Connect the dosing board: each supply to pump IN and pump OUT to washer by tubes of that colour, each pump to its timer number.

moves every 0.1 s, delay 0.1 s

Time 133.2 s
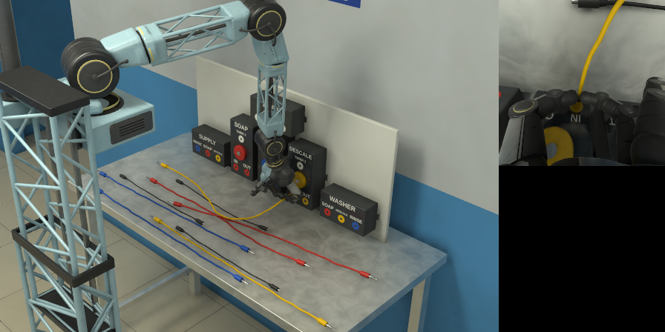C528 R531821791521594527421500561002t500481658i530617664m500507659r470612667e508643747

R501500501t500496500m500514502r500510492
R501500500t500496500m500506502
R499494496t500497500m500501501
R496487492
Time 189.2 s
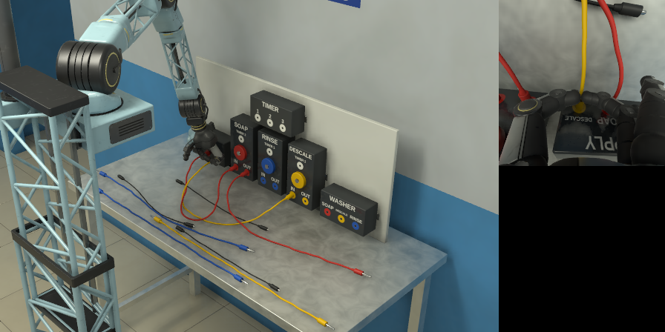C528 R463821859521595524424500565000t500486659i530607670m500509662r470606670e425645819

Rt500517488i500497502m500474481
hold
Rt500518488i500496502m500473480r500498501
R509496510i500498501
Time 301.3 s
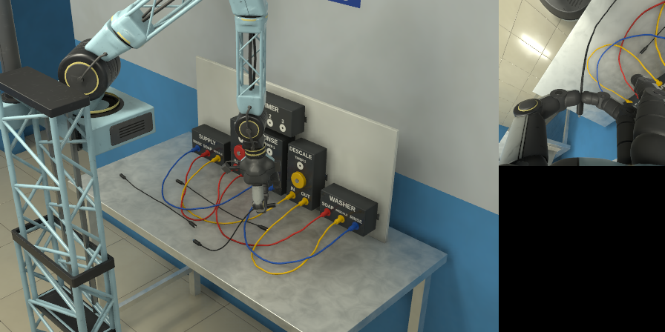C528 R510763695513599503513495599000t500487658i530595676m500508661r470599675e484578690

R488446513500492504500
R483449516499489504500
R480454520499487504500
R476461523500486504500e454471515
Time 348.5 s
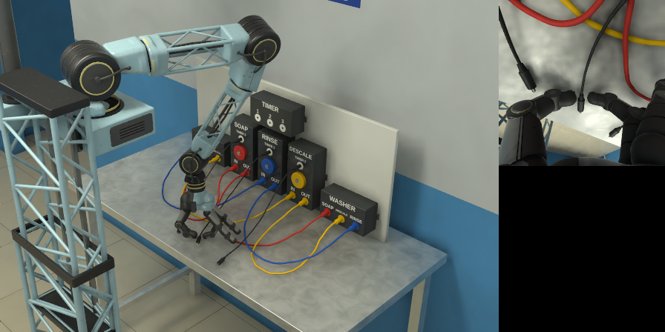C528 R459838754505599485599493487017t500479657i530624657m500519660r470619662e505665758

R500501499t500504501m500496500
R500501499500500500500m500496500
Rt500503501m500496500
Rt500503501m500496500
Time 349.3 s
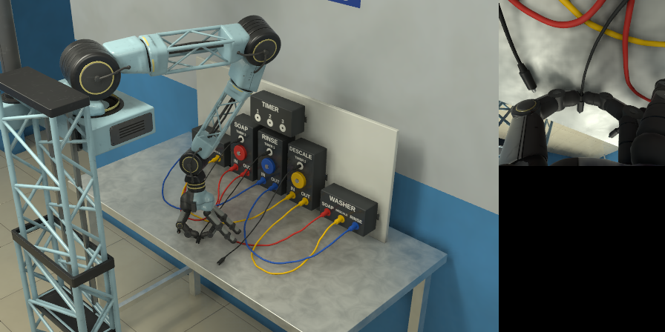C528 R459838754504599485599494488003t500485657i530624657m500511660r470619662e505665757

Rt500506496i500497502m500488492r500504497
Ri500495504r500501499
Rt500505498i500493506m500492496
R500495500i500494505m500492496r500498501
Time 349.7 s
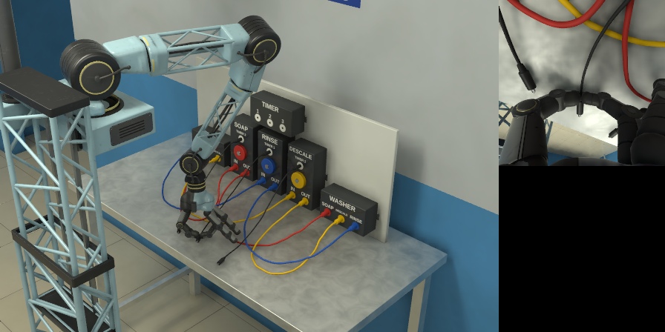C528 R459838754505599485599494488000t500486657i530621660m500509659r470620661e505665757

R500485500t500505498i500494504m500491496r500496503
R500477500t500506497m500490495r500494504
R500476500t500507497i500496503m500489494r500493505
R500482500t500507496i500494504m500488493r500492505
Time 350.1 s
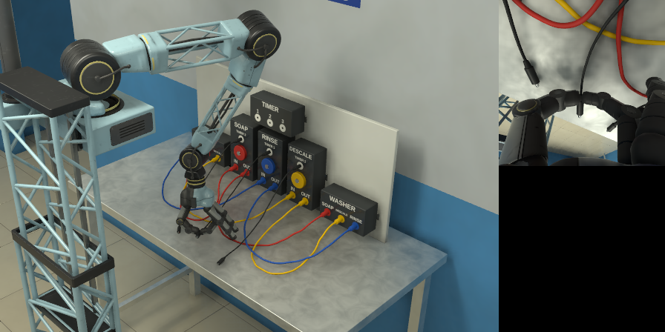C528 R459832754505599485599493487000t500486657i530614665m500509660r470616664e505660758

R500491500t500508496i500493505r500492505
Ri500492505m500487492r500492505
Rt500509495i500492505m500486491r500493504
Ri500493504m500485491r500493504
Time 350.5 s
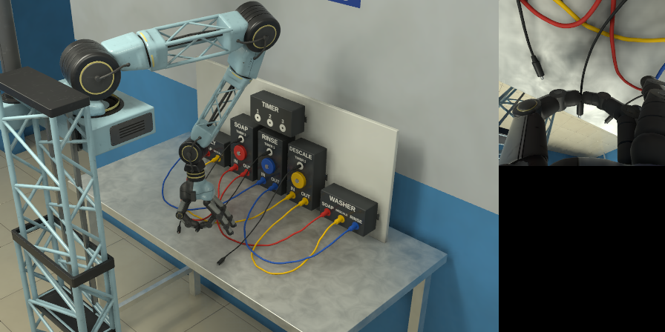C528 R459828754505599485599493488000t500486657i530606671m500509660r470605671e505655758

Ri500494503r500494503
Rt500510494i500496502m500484490r500494503
R500498500500497500500i500496502
R500493500500492500500i500496502r500496502
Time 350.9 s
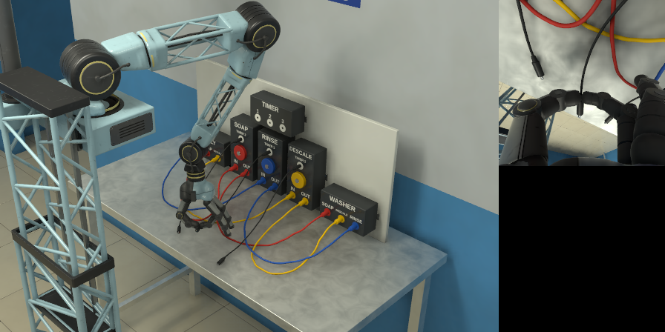C528 R459828754505599485599493488000t500487657i530599674m500509660r470599674e505655758

R500487500500485500500
R499481499500479500500
R506474504500476500500t500511494m500482489
R518465512500475501500t500512492i500499500m500480486
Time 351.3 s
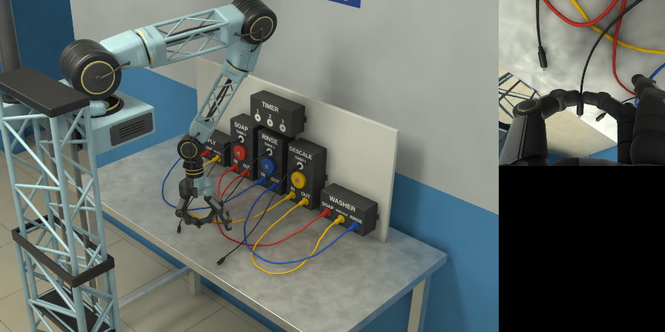C528 R459823754508599486599493508000t500487657i530596676m500509660r470595676e501649762

R529459519500476501500t500513492i500500499m500479486r500501500e472440518
R535457522500478501500i500502499m500478485r500502499
R538457524500479501500t500514491i500505498r500504498
R539455526500477501500i500506498m500477484r500505498
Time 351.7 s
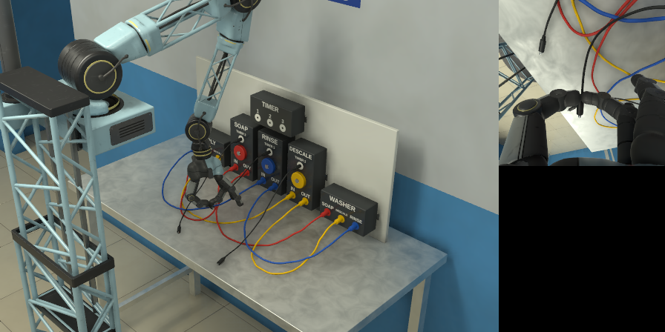C528 R471804762511599491589494545000t500487658i530596675m500509660r470597675e486620771

R537456525499475501500i500504498m500477483r500505498
R534460522499472501500t500515490m500476482
R530467519499470501500
R524474514499469501500m500475481
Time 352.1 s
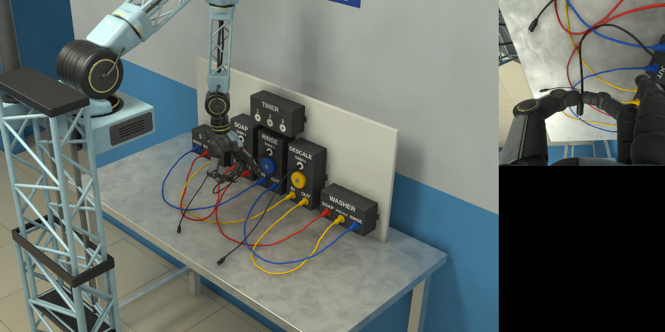C528 R486786773512599495565496576000t500487658i530601673m500509660r470602673e470601776

R520479512499470501500
R518480511499470501500t500517489m500473480r500499500
R517481510499470500500
R517481510499470500500t500518488i500499501m500472479r500498500
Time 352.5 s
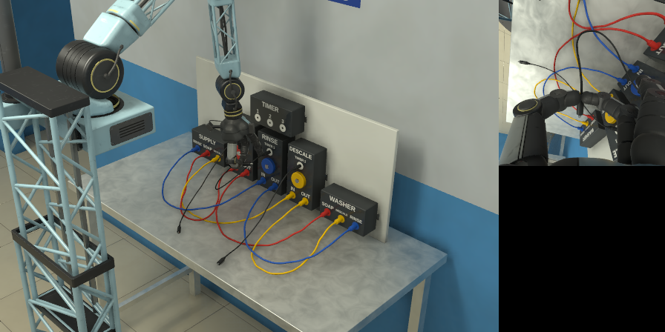C528 R495777778512599499525498597000t500487658i530601673m500509660r470601673e466594773

R517481511499469501500
R518480511499469501500t500519487i500498501m500470477r500499501
R517481510500470501500
R517481511500470501500t500520487i500498501m500469476r500498501
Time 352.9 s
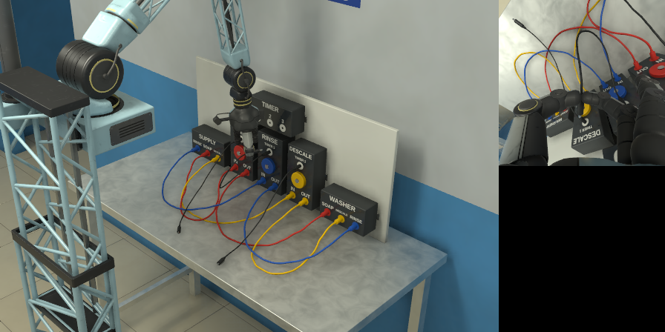C528 R501770782511599502485500599000t500487658i530601674m500509660r470600673e466590768

R517481510499470501500
R518480511499470501500t500521485i500498501m500468474r500498501
R516483511500473501500i500497501m500467473r500498501e509493479
R516486511500477501500
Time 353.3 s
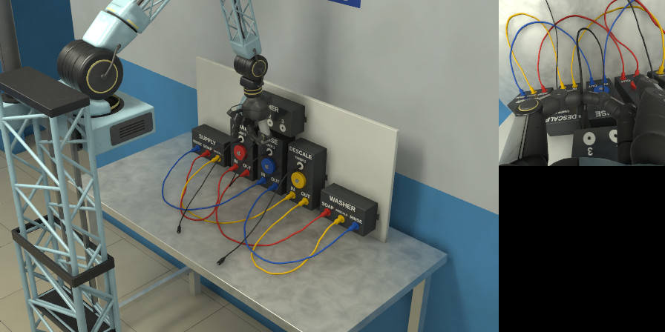C528 R509761788508600505439501579000t500488658i530598675m500509661r470598675e471584757

R516492513500483500500t500522484i500498501m500466472r500498501
R518499516500492500500
R515503515
R509502508t500521485i500498501m500467473r500498501
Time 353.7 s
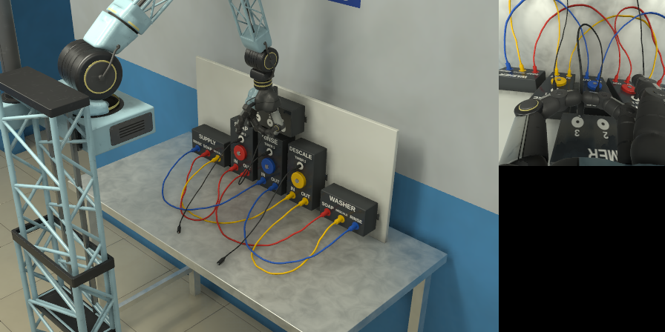C528 R516758793506600506425500566000t500488658i530596676m500509661r470596676e474586755

Rt500518487i500495502m500470478r500495502
Rt500515490i500493503m500475483r500492503
Rt500512492m500480487
Rt500511493i500499500m500481488r500499500
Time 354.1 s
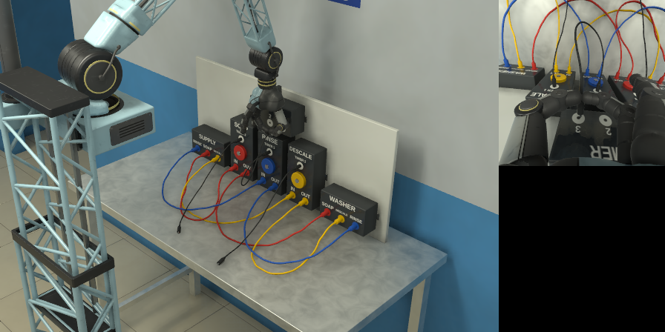C528 R517758794506600506425500566000t500488658i530590678m500509661r470590678e474587755

R500500500500499500500i500502499r500503499
Ri500504498r500505498
hold
hold
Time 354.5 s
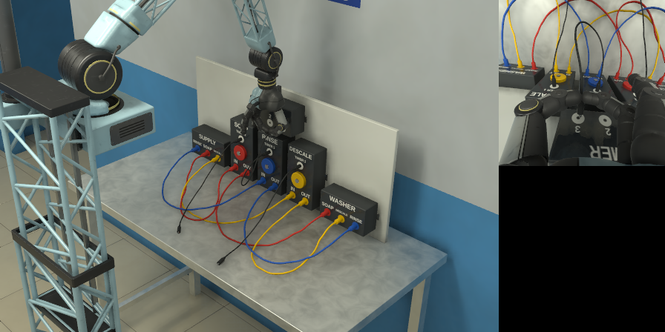C528 R517758794506600506424500565000t500488659i530592677m500509661r470592677e474587755

hold
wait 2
R501501500
R504503502500501500500i500501499r500501500
R508506504
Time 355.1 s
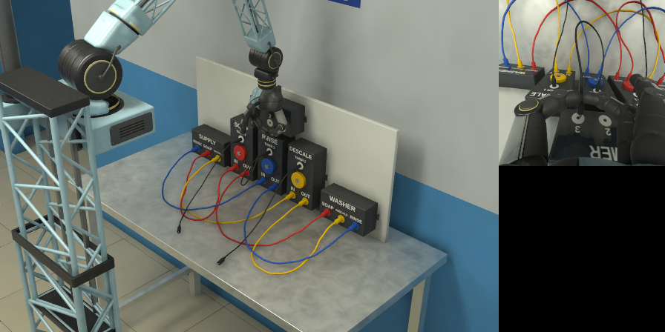C528 R517759795506600506424500565000t500488659i530593677m500509661r470593677e475587755

R508507506
R507507507
R505506507
R504505505
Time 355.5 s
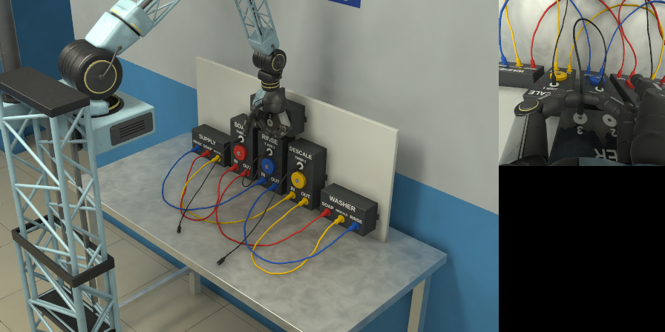C528 R521762797506600506425500566000t500488659i530594676m500509661r470594677e477591757

R504503504
R502500503
R501496502502499498500t500513491i500501500m500478485r500501500
R501493502504499497500t500515489m500475482
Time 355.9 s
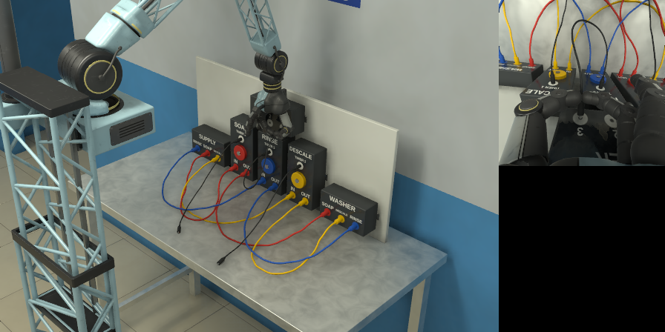C528 R522763798506600506425500566000t500488659i530594676m500509661r470594677e477592758

R501490502505499496500t500517488m500472479
R501488503505498496500t500519486m500469476
R501490504504498497500t500522484m500466472
Rt500523482m500465470
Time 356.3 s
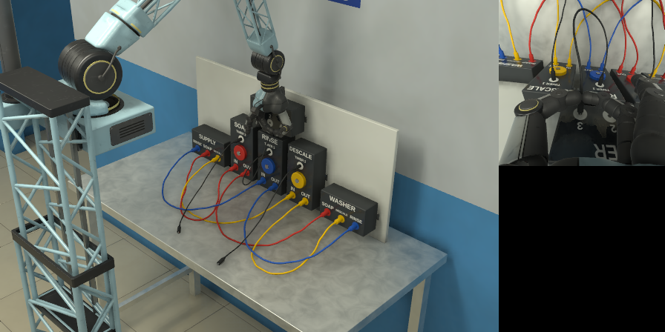C528 R521760798510599512424500565000t500487659i530595676m500509662r470595677e477588754

R502497503501500499500
Rt500524482m500464470
hold
hold
